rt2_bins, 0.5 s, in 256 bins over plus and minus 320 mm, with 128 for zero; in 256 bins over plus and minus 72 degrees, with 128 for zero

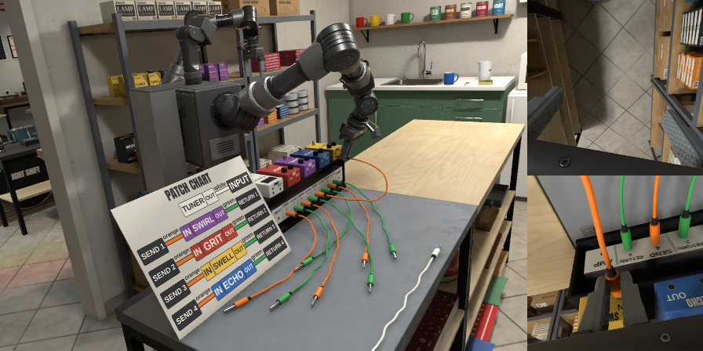R 394 -404 150, -11 39 -91, -96 -28 0, 14. L 529 280 405, 0 0 -100, 0 100 0, 110. Base. Camera -678 -1402 576, 55 77 -31, 79 -60 -9

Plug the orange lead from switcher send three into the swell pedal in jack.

0 128 128 128 128 128 128 255 128 128 128 128 128 128 0 128 128 128
